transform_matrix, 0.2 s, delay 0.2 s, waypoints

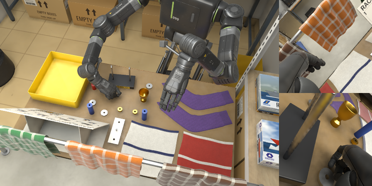R 531 -191 -3, 0 0 -100, -17 98 0, 29, tips 16 16 107, 16 78 108, 6 44 74, -10 40 66, -22 39 59. L 584 156 342, 0 0 -100, -100 0 0, 96, tips 15 12 123, 21 -106 124, 4 -106 125, -13 -107 122, -28 -104 102. Base. Camera 1099 304 1173, -47 -26 -84, -50 87 1
right matrix: -0.985 -0.173 -0.002 0.531 -0.173 0.985 0.002 -0.191 0.001 0.002 -1.000 -0.003; gripper: 0.029; thumb: 0.016 0.016 0.107; index: 0.016 0.078 0.108; middle: 0.006 0.044 0.074; ring: -0.010 0.040 0.066; little: -0.022 0.039 0.059
left matrix: 0.000 -1.000 0.000 0.584 -1.000 0.000 0.003 0.156 -0.003 0.000 -1.000 0.342; gripper: 0.096; thumb: 0.015 0.012 0.123; index: 0.021 -0.106 0.124; middle: 0.004 -0.106 0.125; ring: -0.013 -0.107 0.122; little: -0.028 -0.104 0.102
base: 0.000 0.000 0.000

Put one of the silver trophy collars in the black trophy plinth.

right matrix: -0.986 -0.167 -0.003 0.531 -0.167 0.986 -0.003 -0.192 0.003 -0.002 -1.000 -0.004; gripper: 0.022; thumb: 0.017 0.022 0.106; index: 0.017 0.071 0.108; middle: 0.006 0.044 0.075; little: -0.021 0.040 0.059
left matrix: 0.001 -1.000 -0.001 0.584 -1.000 -0.001 0.001 0.155 -0.001 0.001 -1.000 0.342
